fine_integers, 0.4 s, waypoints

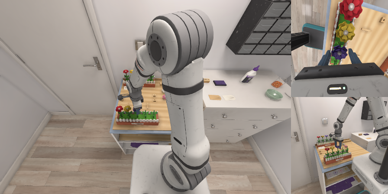R 394 224 175, 0 1 -100, 95 32 0, 58. Base. Head 2 51. Camera 0 152 793, 63 2 -78, 3 -100 0
39449,22447,17526,-18219,-25509,-75,5814,0,0,0,314,8897

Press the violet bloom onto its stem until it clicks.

39484,22464,18405,-18214,-25504,-82,5814,-7,4,-3,285,8881
